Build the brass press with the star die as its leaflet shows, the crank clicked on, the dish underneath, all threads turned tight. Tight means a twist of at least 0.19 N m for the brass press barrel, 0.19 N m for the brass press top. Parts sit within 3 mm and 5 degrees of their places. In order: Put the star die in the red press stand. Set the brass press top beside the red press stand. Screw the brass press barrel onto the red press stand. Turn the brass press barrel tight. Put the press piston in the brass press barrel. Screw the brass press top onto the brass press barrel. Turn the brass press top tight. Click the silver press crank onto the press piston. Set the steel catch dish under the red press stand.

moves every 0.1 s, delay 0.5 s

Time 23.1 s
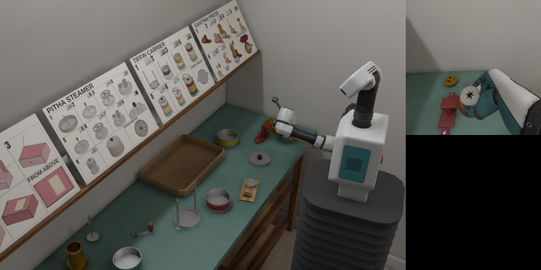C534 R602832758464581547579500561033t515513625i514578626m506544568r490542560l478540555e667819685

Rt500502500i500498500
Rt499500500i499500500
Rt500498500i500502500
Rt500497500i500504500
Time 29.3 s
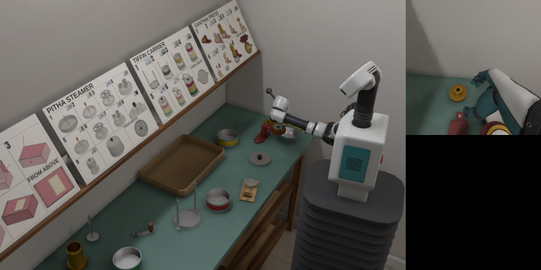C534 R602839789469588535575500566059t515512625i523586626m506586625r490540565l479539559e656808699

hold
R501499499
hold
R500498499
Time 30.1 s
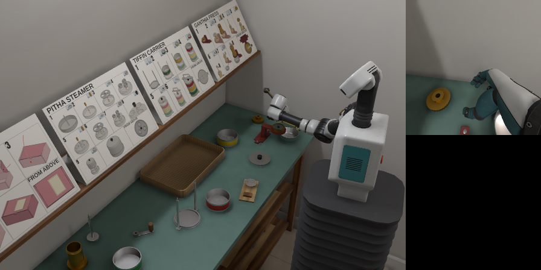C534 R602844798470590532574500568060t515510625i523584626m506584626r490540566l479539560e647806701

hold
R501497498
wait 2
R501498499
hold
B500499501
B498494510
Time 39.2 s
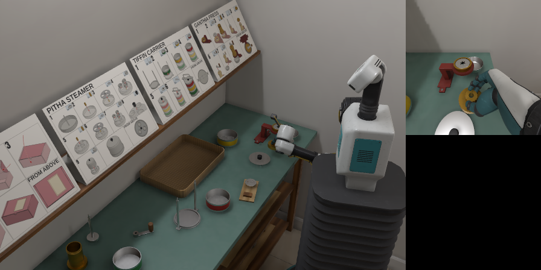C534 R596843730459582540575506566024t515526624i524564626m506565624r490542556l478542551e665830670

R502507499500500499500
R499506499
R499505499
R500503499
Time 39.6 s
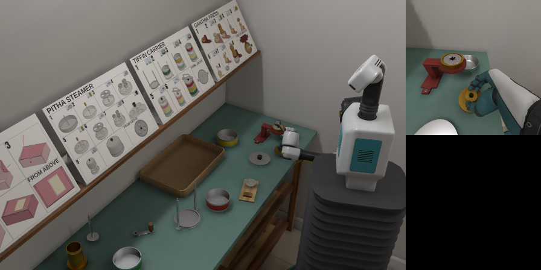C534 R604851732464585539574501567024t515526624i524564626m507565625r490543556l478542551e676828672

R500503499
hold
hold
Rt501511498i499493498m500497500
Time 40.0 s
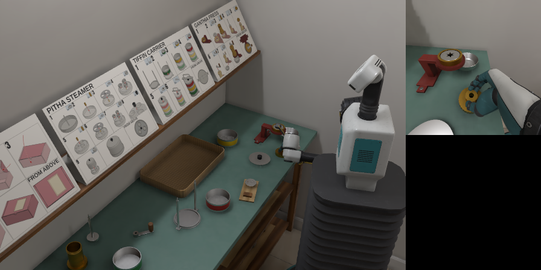C534 R605855732464585539574500567024t515526624i524564625m507565624r490543555l478542551e678828671

Rt499500500i500500501m500500501
Rt500498500i500502500m500502500
Rt500496500i500504500m500505500
Rt500491500i500513499m500512501r500499502l500499501
Rt500491500m499515502r500498506l501497503
Rt500495500m499517502r500499504l500499504
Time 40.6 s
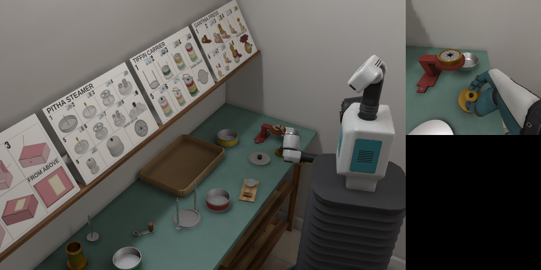C534 R605855732464584540574500567025t515525624i524564626m507565624r490543555l478542551e678828671

R500502499t500499500i500502500m499516502r500497504l500499503
Rt500501500m499514502r500499505l501499506
Rm499512503
R502497498t500501500
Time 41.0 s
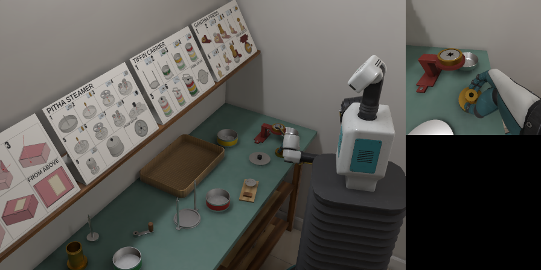C534 R605855732464585540574500567037t515518625i524572626m507568623r490542557l478541551e678828671

R504488496m499510503r500500502
R499480496500498501500t500488500i500513500m499516500
R487475499501495501500t500482500i500518500m500511499r500500501
R473476504501492502500m501506499
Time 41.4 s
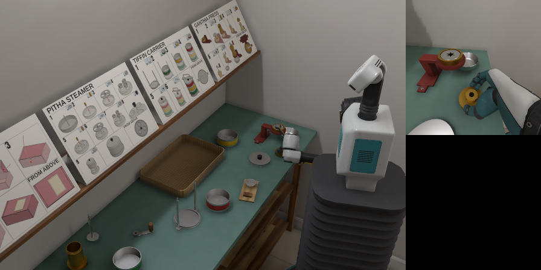C534 R605855732464585540574500567047t515515625i524577625m506578623r490540563l479539557e677828671

R460479508501490503500
R452481511502488503500
R450481513502487503500m500499500
R451480513502487503500
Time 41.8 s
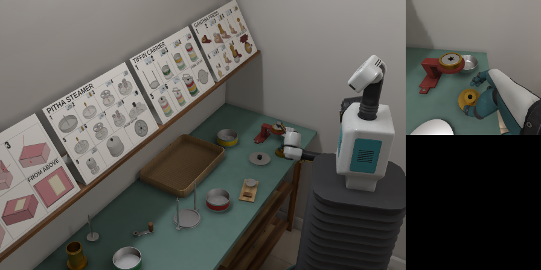C534 R605849731463584539573500569063t515510625i524584626m505593626r490540566l479539559e678828672

R451480512502487504500
R452480512502487504500
R451480512502487504500
R451480512502487504500
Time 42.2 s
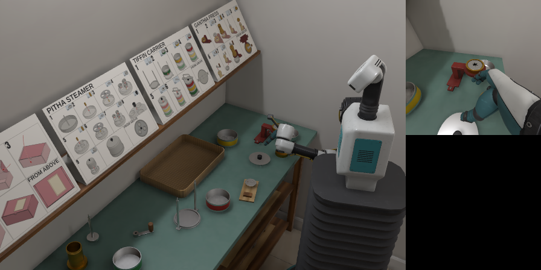C534 R587841736454582534561501579082t515498625i524595625m506596625r490540566l479539559e667829676

R452480512501487504500
R453481512501488503500
R455481511502489503500
R462484509502490503500
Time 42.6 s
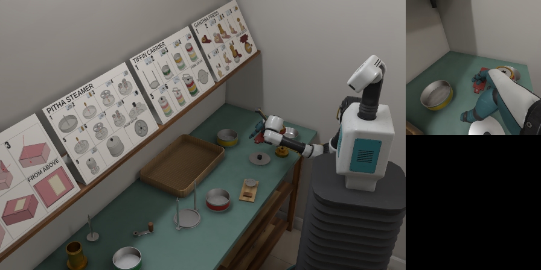C534 R565832742444579526544502590082t515498624i524595625m506596625r490540566l479539559e652827682

R473488506501492503500
R485493503
R495496501500498501500
hold
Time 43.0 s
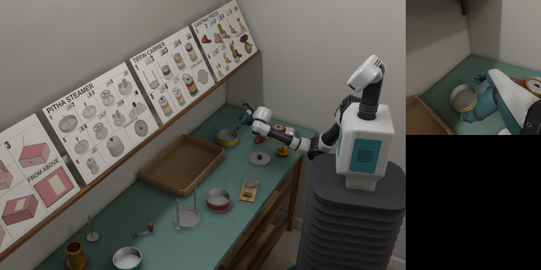C534 R544825747437576516527502596082t515498624i524595625m506595625r490540566l479539559e637823687

hold
hold
hold
hold
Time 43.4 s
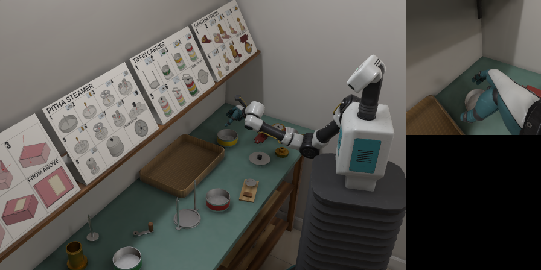C534 R533821750433573511518501598082t515498624i524595625m506595625r490540566l479539559e629819689

R500499499
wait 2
R501498498
hold
B500501500
B503507504
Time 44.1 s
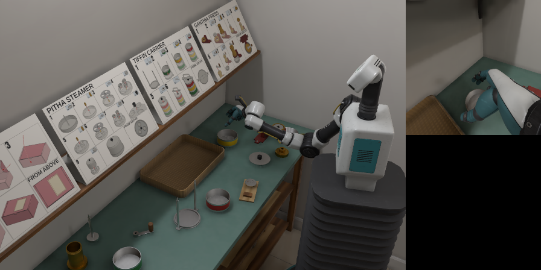C534 R533821750433573511517501599082t515498624i524595625m506595625r490540566l479539559e629818690

B509519511
B515532518
B519543523
B522551527
B523554528
B523553528
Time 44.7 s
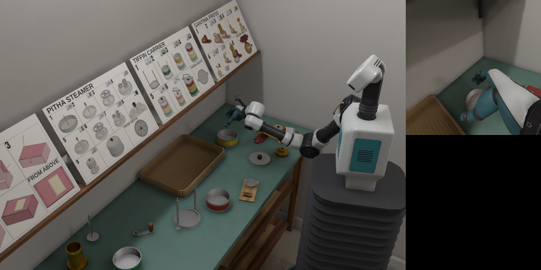C534 R533821749433573510516501599082t515498624i524595625m506595625r490540566l479539559e628819688

B521548526
B517538522
B512527516
B505514508
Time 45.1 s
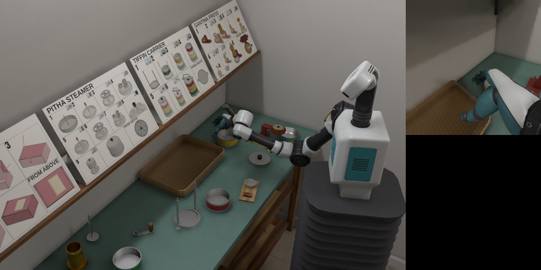C534 R512821724432573506510501600082t515498624i524595625m506595625r490540566l479539559e611819670

B503507504
B508512506
B516524513
B523536520
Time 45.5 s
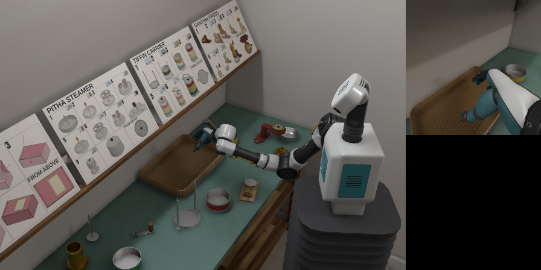C534 R490821694432573501502501600082t515498624i524595625m506595625r490540566l479539559e594819649

B528544524
B531550526
B532551527
B530547526
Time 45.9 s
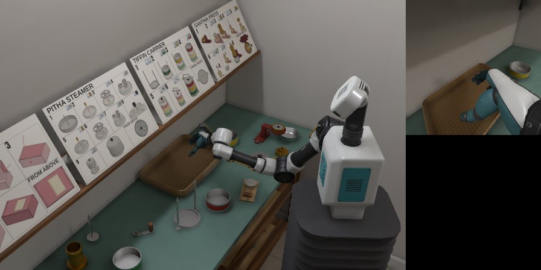C534 R486821688432573499500502600082t515498624i524595625m506595625r490540566l479539559e590819643

B525540523
B519530517
B512519511
B505508505
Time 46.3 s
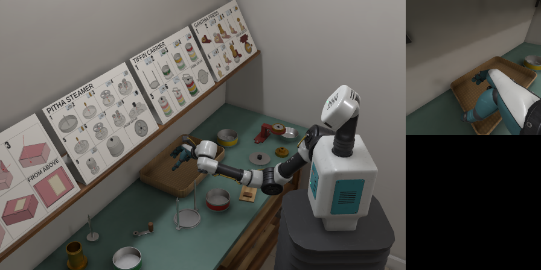C534 R465821658432573494493501600082t515498624i524595625m506595625r490540566l479539559e572819621

B506507505
B514515510
B524527517
B532536522
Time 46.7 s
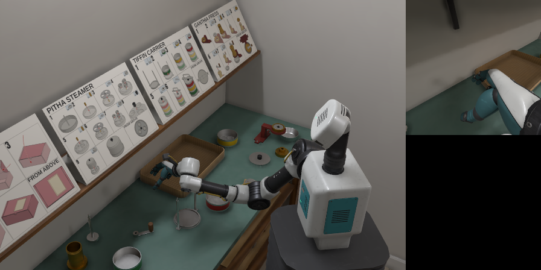C534 R447821629433573490486501599082t515498624i524595625m506595625r490540566l479539559e557819602

B538543526
B539545528
B538544528
B534539525
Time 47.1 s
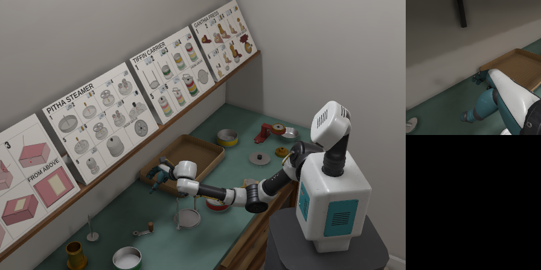C534 R444821623433573488484502599082t515498625i524595625m506595625r490540566l479539559e552819595

B528532520
B519522514
B510511508
hold
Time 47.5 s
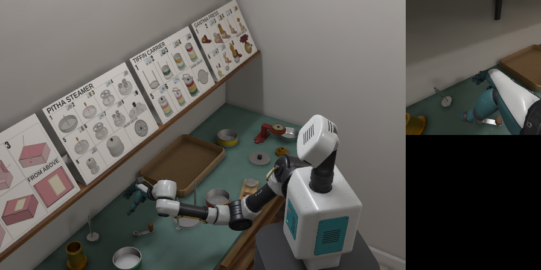C534 R422821588434573483476501597082t515498624i524595625m506595625r490540566l479539559e534819571

hold
hold
hold
hold
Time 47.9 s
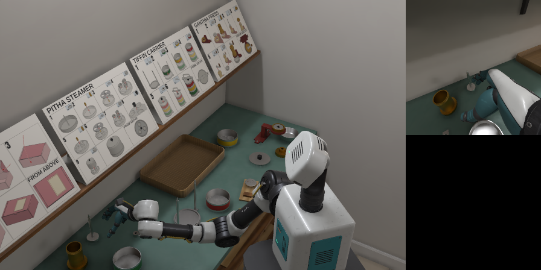C534 R408821562435574479471501596082t515498624i524595625m506595625r490540566l479539559e521819552

hold
hold
hold
R500499500
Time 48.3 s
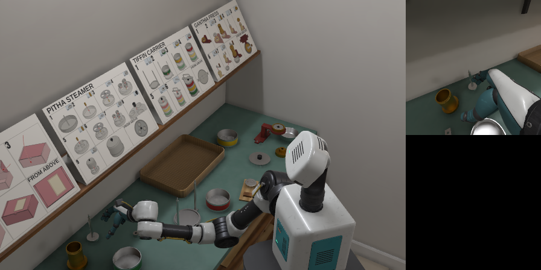C534 R408821562435573479470501595082t515498625i524595625m506595625r490540566l479539559e521819551

R494502497
R487506494
R478511492
R471515492501500501500
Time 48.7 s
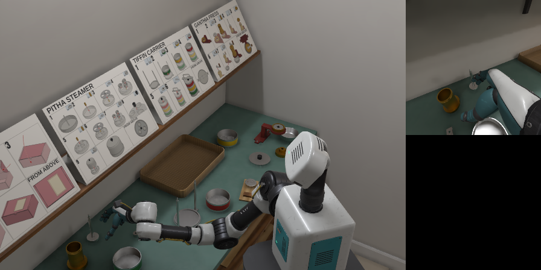C534 R408821561435573479470501595082t515498624i524595625m506595625r490540566l479539559e520819550

R469517491
R472515492
R479511493
R488506496
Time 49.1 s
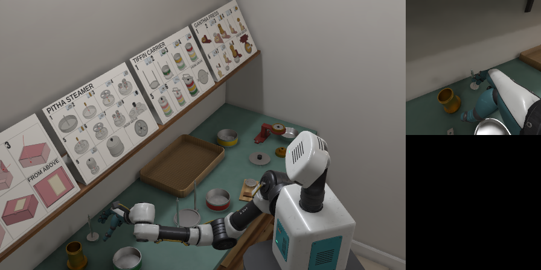C534 R405823560435573479470501595082t515498625i524595625m506595625r490540566l479539559e518818548

R495502498
R499499499
hold
R501498499
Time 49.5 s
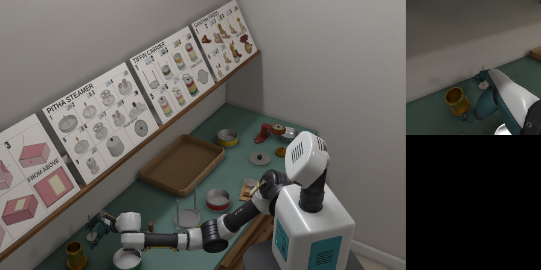C534 R391830557435573479470500595082t515498624i524595625m506595625r490540566l479539559e509812541

hold
hold
hold
R495505497t500502500i500499500m500499500
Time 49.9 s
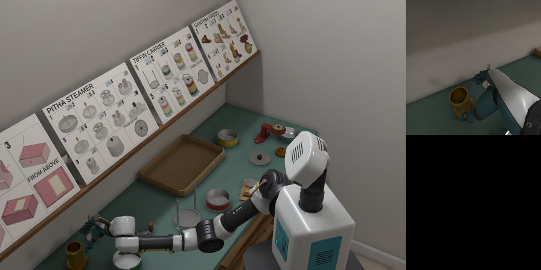C534 R388833556435573479470500595082t515498624i524595625m506595625r490540566l479539559e506810539

R488512495t500509501i500495501m500495500r500500498l500501499
R485515494t500503500i500498500m500498500r500501500l500501500
R487515494t500510501i500494501m500494500r500500498l500500499
R490512495t500501500i499500500m500498500r500500501l500500501
R492509496t500497499i500501499m500501500
R492507497l500500501
R493507497m500502500
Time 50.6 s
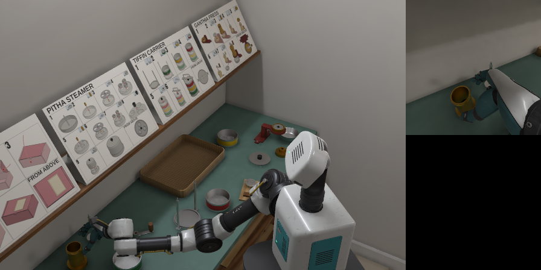C534 R385836555435573479470500595078t515501625i524594626m506594625r490540566l479539559e504808538

hold
hold
hold
hold
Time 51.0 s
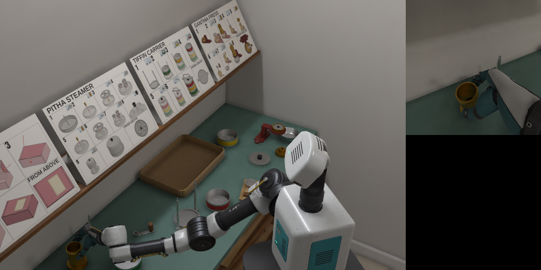C534 R379842553435573479470500595071t515505625i523591626m506590625r490540566l479539559e498802535

hold
hold
hold
hold
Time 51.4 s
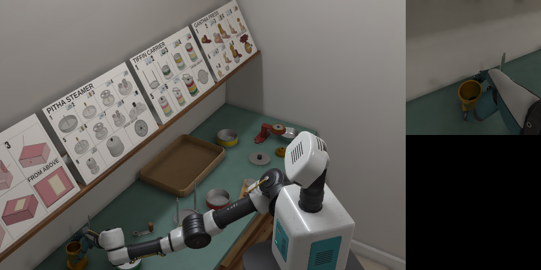C534 R377844553435573479470500595076t515501624i524592625m506592625r490540566l479539560e495798533

Rt500514500i500486500m500488500
hold
Rt500513500i500487500m500488500
Rt500511500i500499500m500488500
R502497499t500506500i499497500m500497499
Rt501520497i499490499m500492497r500500497l500500498
Rt502533492i498483497m500486495l501500497
Rt503535491i498481497m500483495r500500497
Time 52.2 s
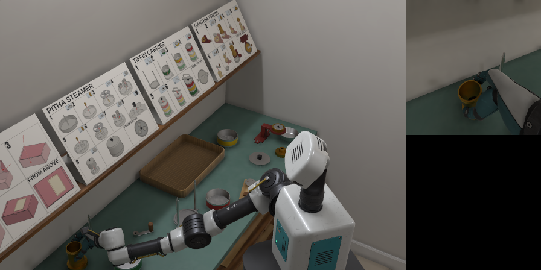C534 R377844553435573479470500595055t515512624i524582625m506582625r490540566l479539560e495798533

R502492500t503536490i498479496m499481495r500500497l501501497
R502484500r500500497
R505475502r500500497l500500498
R511472507501501501500i499480497r500500497l500500498
R521473515501503500500
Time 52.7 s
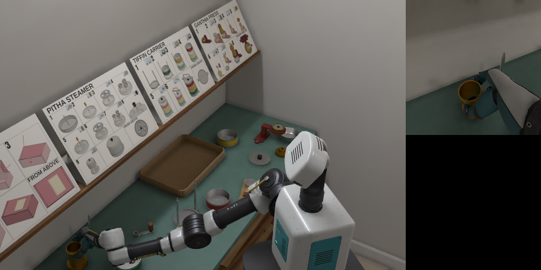C534 R377844553435573479470500595052t515514624i524581625m506581625r490540563l479539557e495798533

R530475522500504500500r500501497l500501498
R536476527500505501500
R539477529500506501500
R539476529500506500500t505536490r499501499l500501498
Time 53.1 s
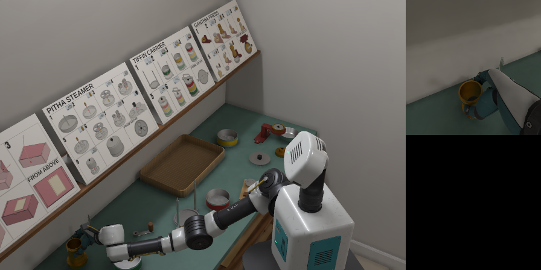C534 R378839553435573480470500595051t514514624i523580625m505581625r490540560l479540555e497800534

R539476529500506500500
R539476530500506500500
R539476530500506501500r500502499
R538477529501506501500
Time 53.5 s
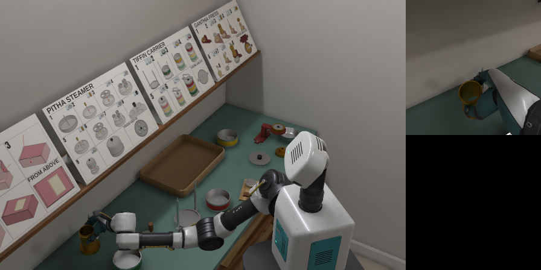C534 R391830563434573484477500597051t514514624i524580625m505581625r490541557l479541552e507810542

R535479527501506500500
R529481523500505500500
R522484517500503500500
R514489509
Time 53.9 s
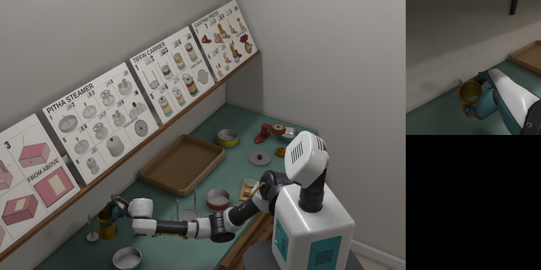C534 R408822576433573490485500599051t514514624i524580625m505581625r490542556l478542551e518816556

R506494503500501500500
hold
hold
hold
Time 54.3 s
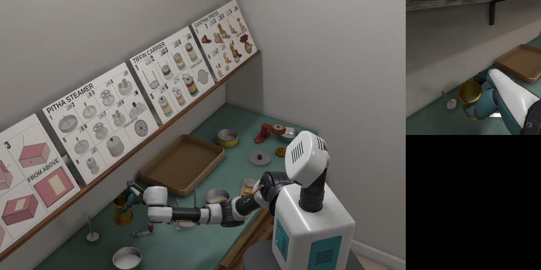C534 R421815587432573495492500600051t514514624i524580625m505581625r490543556l478542551e528814572

hold
hold
B497496494
B491490485
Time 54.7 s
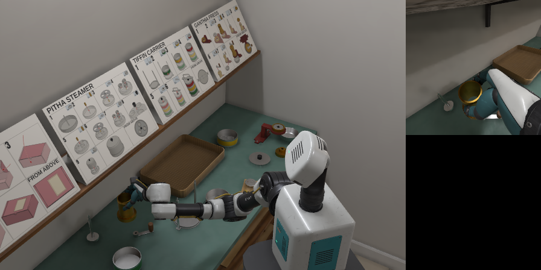C534 R423814588432573495493500600051t514514624i524580625m505581625r490543556l478542551e530812577

Rt506536490m500482496 B484483474
B478478466
B475474460
B473473457
B474474458
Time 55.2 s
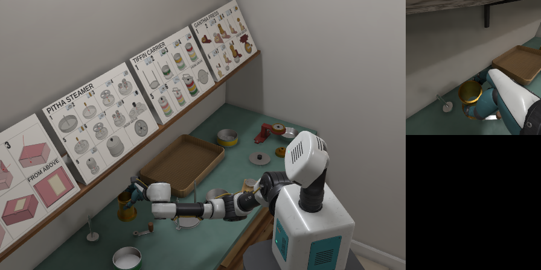C534 R425814591432573497495500600051t514514624i524580625m505581625r490543556l478542551e531812578

B477476462
B481480468
B486485476
B492492487
